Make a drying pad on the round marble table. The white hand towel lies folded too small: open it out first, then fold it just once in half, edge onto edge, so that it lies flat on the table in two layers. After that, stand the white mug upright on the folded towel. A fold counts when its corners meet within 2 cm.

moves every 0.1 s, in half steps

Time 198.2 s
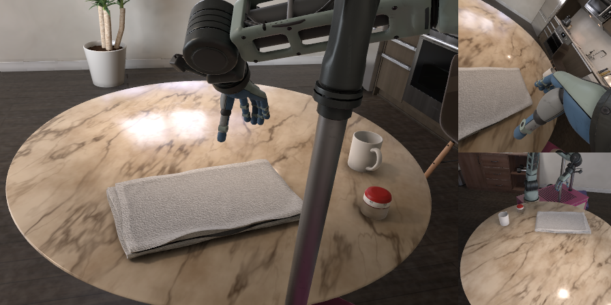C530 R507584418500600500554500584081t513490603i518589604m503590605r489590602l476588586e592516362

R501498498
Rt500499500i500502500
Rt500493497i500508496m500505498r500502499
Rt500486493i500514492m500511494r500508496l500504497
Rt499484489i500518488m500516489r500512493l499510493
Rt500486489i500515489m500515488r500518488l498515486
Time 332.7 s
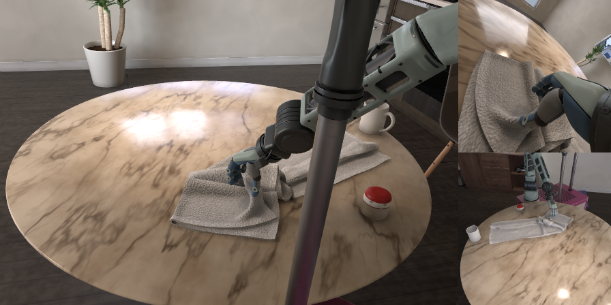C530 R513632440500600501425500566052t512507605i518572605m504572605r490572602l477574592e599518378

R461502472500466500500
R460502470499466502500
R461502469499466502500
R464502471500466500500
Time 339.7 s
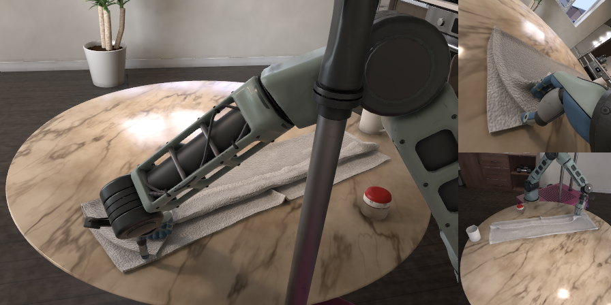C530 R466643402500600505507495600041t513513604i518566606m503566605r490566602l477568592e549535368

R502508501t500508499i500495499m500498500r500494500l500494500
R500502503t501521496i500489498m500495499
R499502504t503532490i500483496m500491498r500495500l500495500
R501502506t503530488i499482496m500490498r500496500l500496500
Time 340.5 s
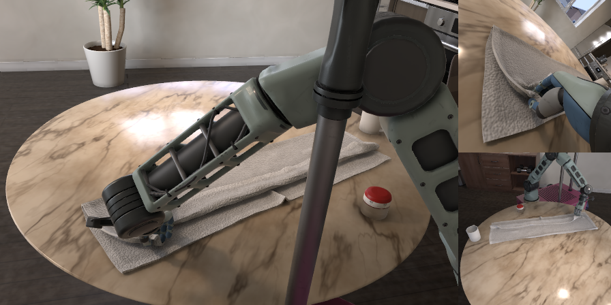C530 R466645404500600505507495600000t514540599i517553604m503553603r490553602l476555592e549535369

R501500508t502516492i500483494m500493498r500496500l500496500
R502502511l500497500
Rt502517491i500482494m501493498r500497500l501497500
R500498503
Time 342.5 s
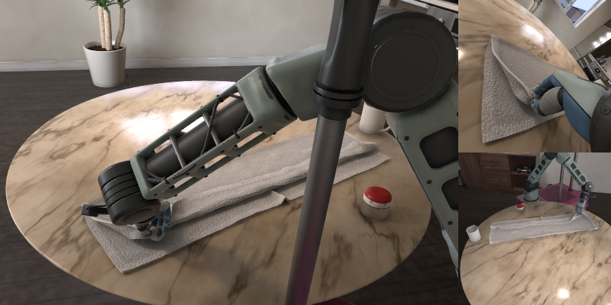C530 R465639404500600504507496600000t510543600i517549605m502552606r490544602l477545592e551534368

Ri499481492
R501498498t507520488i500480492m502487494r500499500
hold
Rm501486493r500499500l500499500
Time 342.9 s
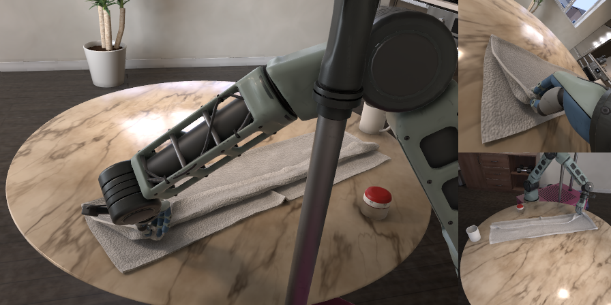C530 R465639404500600504507496600000t510543600i519549606m503552607r490543602l477545592e551534368

Ri498480491
R500496497500502500500
R493486492500510500500
R485476487500516500500
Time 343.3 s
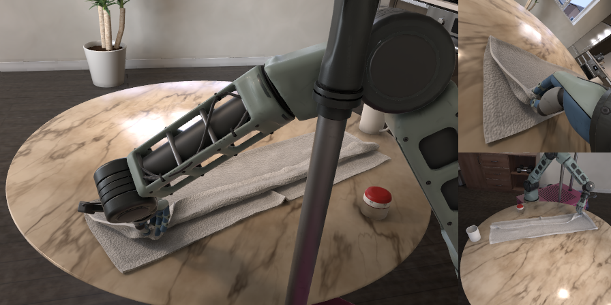C530 R464637403501600504512496599000t510543600i518549606m503552607r490543602l477544592e550534368

R482470484500520500500
R483470483500522500500e485512504
R484478481500524500500e481516513
R484484481502528501500e475520507
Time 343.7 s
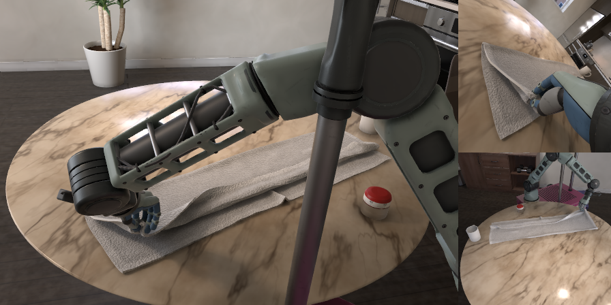C530 R460631400501600504530496595000t510542600i518549606m503552607r490543602l477544592e547536369

R484488478503528500500e473522500
R485492479501526498500t507521487e472522504
R492496487500516500500e484514505
hold
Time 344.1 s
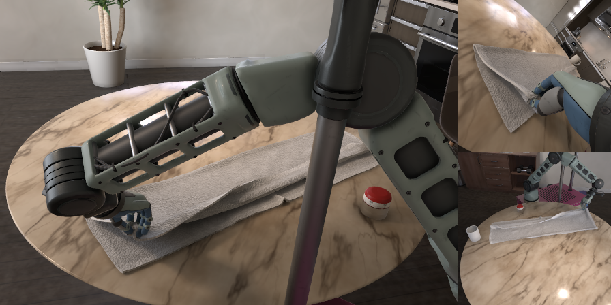C530 R458630397502600504544495590000t510542600i518549606m503552607r490543602l477544592e542541369

hold
R501498498500500500500
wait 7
R494480501
R489464502
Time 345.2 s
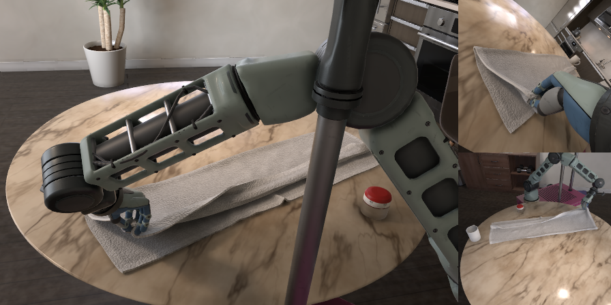C530 R457629397502600504544495590000t510542600i518549606m503552607r490543602l477544592e542540369

R487458501
R487460501
R487462501
R490470497
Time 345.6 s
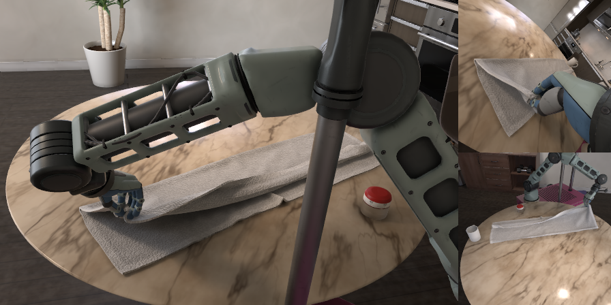C530 R454619397502600504544495590000t510542600i518549606m503552607r490543602l477544592e542540369

R498498493
R507524488e497504510
R511536485
R509538487
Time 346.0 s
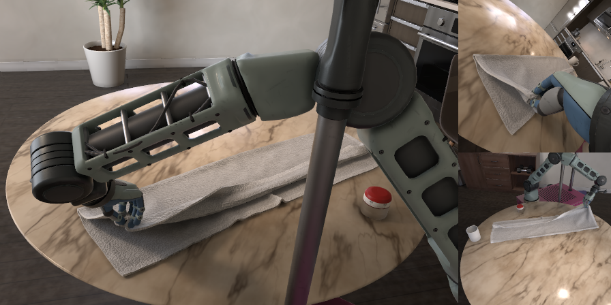C530 R455625395502600504544495590000t510542600i518549606m503552607r490543602l477544592e542541370

R508536489
R509532492500502500500
R508532493
R505530496500502500500
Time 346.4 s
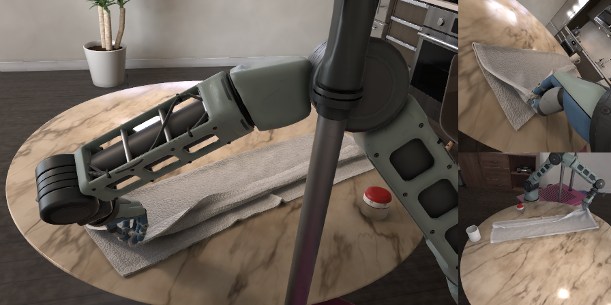C530 R456633394502600504545495589000t510542600i518549606m503552607r490543602l477544592e540542370

R506530499500504500500
R506530499
R506528499
R504524498499502502500
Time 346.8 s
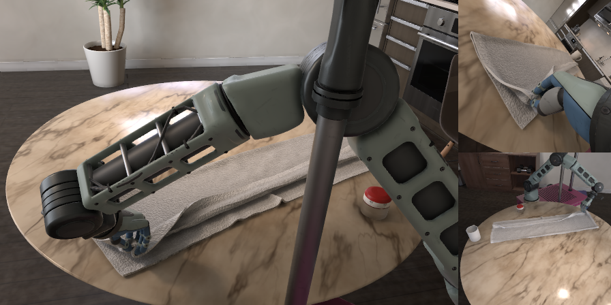C530 R457639394502600504546495588000t510542600i518549606m503552607r490543602l477544592e538544370

R504514498
hold
hold
hold
R502504497
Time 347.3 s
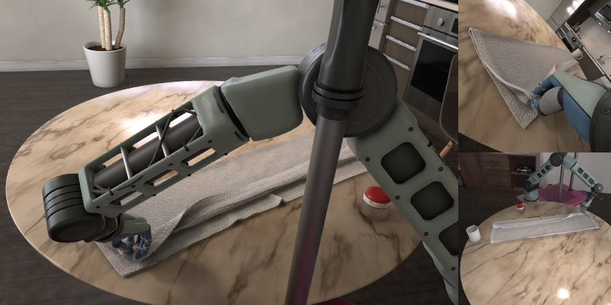C530 R458641394502600503547496588000t510542600i518549606m503552607r490543602l477544592e538544371

R505510494
R504512491
R504510491
R503506492t506513493i499486494m501489495r500502500l500502500
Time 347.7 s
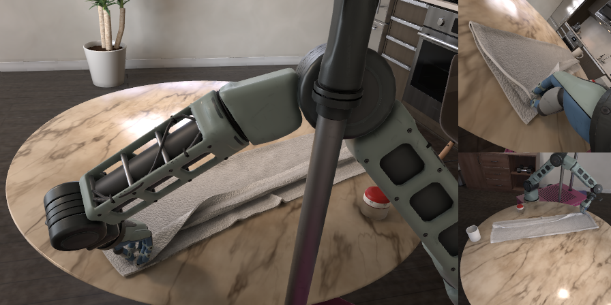C530 R458643392502600503547496588000t510542600i518549606m503552607r490543602l477544592e537545370

R499502492t504498501i500495498m500495497r500506500l500506500
R497500490t503483504i500505499m500502498r500511500l500509500
R499498492t503484505i499503500m501499498r500507500l500508500
R498498493t504477504i499511500m501506499r500507500l500510500e497504508
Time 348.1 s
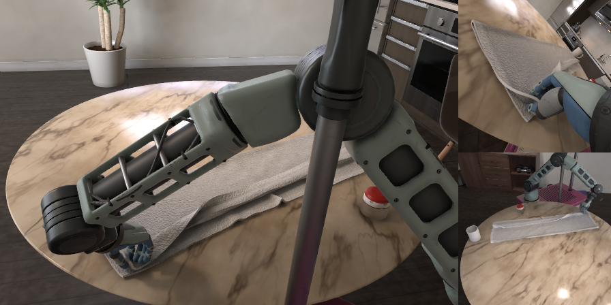C530 R458644390502600503547496588012t512528604i518552605m503553605r489552602l477553592e537545370

R498498493t501490501i499507500m500503499l500506500e498506513
R498498493t500491500i500509500m500508500r500509500l500508500e497504508
R499498492t499499499i500504500m500503500r500505500l500504500e497502500
R499498492t499495500i500507501m500507501r500508500l500508500
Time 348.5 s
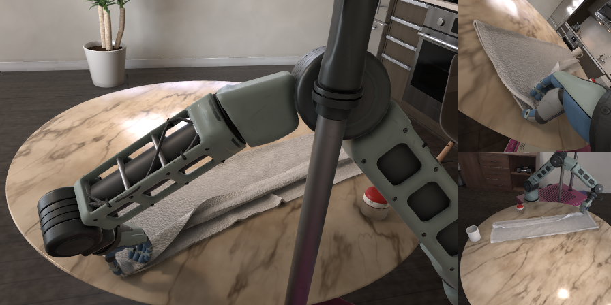C530 R457644389502600504547496588029t513519604i517561605m503560605r489560602l477561592e536546371

R498494493i500504500
R496478492t500496500
R498460493m500501500e512492504
R501448496e517486507
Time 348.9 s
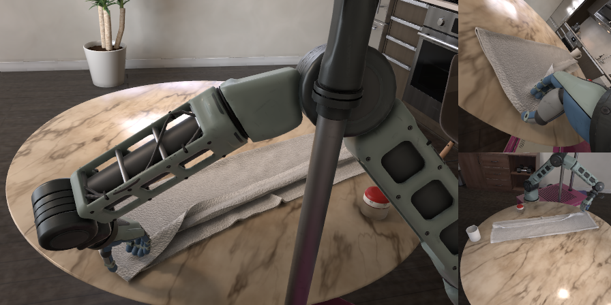C530 R457638388502600503547496588037t512515604i517564605m503564605r489564602l477566592e537545371

R508448503t500501500r500497500l500497500
R520458517500492500500t500507499i500497500m500498499r500494500l500494500
R534468532500482500500t500502500i500498500m500498500r500499500l500498500
R554480552500476500500t501507499i500497500m500498500
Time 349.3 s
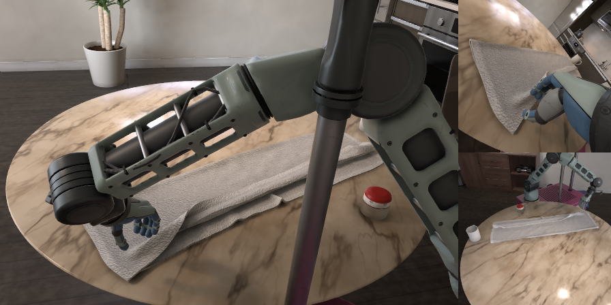C530 R462630394502600504539496592032t513518604i517562605m503562605r489561603l477563592e545539372

R567488564497472500500t500498500i500499500
R574490572497468500500
R574490572499468502500t500496501i500501500
R574490572499470502500
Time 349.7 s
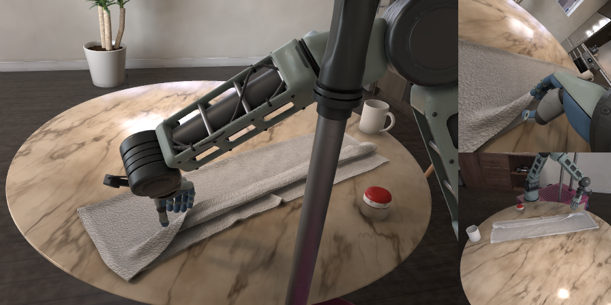C530 R478628410500600502516498599033t513517604i517562605m503562605r489563603l477564592e563529375

R574490572497468500500
R574492572497468500500
R572494570498470499500
R573498573500470500500
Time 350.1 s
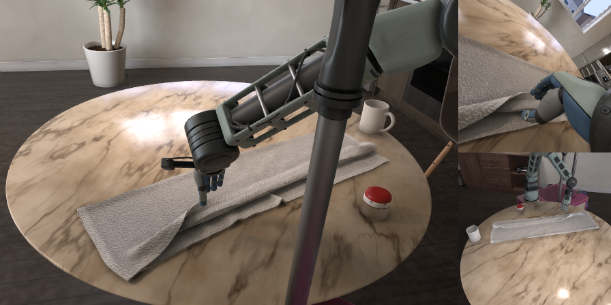C530 R494627426500600501492499600033t513516605i517562605m503562605r489563603l477564592e579522375

R573502573500472500500
R573504573500472500500
R572506570500472500500
R572506570500474500500
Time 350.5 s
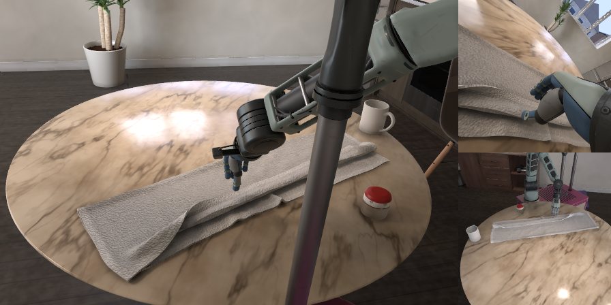C530 R510628443500600501471499596033t513516605i517562605m503562605r489563603l477564592e590519375

R571506572499474502500
R573508573499472502500
R571506572502472501500
R564504565502476501500
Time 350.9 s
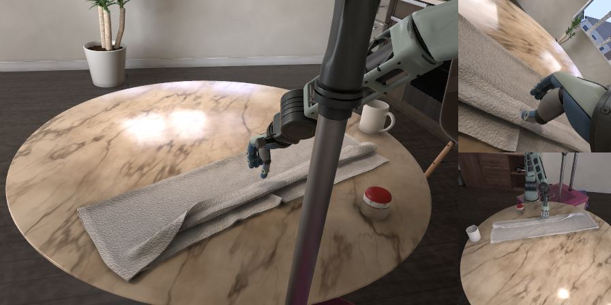C530 R524630457500600501454499589033t513516605i517562605m503562605r489563603l477564592e598518379

R556504559500478500500
R546504546500482500500
R532502531500488500500
R515498513
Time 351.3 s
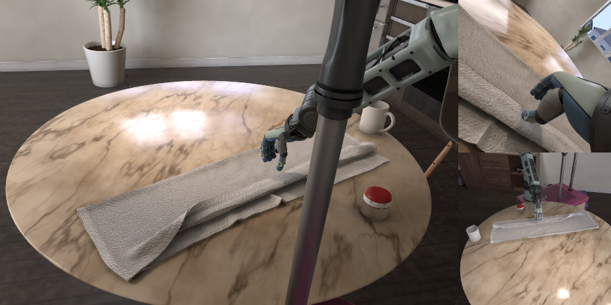C530 R534631468499600500442499581033t513516605i517562605m503562605r489563603l477564592e608520388

R505498504501498498500
hold
hold
R497518498498500499500t500497500i500503500m500503500r500503500l500504500
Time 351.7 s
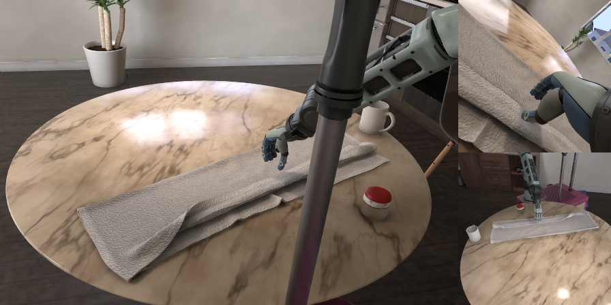C530 R535632468500600501442499581034t513516605i517562605m503562605r489563603l477564592e609521388

R494536495
R492540494497498498500m500503500
R494534495
R498528496498500499500
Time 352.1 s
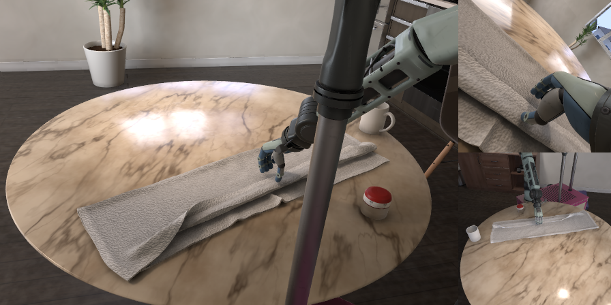C530 R533640468501600498441502581039t513513605i518565605m503565605r489566603l477568592e604523392

R498518496
R498514499
R501512498t500503500i500497500m500497500r500497500l500497500
R502508497t501510499i500496500m500498500r500494500l500494500
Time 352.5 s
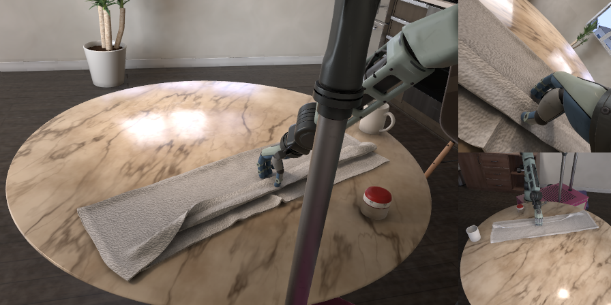C530 R533644467501600498441502581037t513514605i517564605m503564605r489564603l477566592e600523393

R504502495t502522495i500490499m500495499
R505500494t503534488i500483496m500491497r500496500l500495500
R506500492t503531487i500482495m500489497r500496500l500496500
R503498492t502521490i499485496m500490498r500495500l500495500
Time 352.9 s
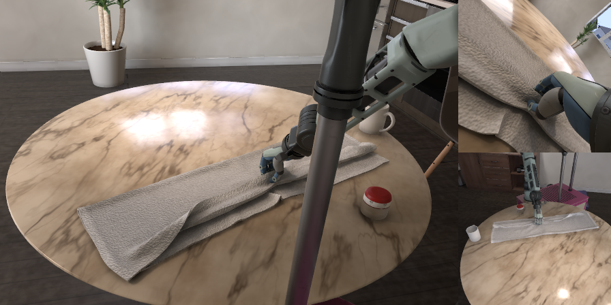C530 R534644466501600498441502581008t514537600i518555604m503558604r489559602l477560592e599523392

R503498492i499486496r500495500l500495500
R503500492t502517491i499485495m500491498r500495500l500495500
R503500492t503519490i500484494m501490497r500495500l500496500
R506500492l500497500
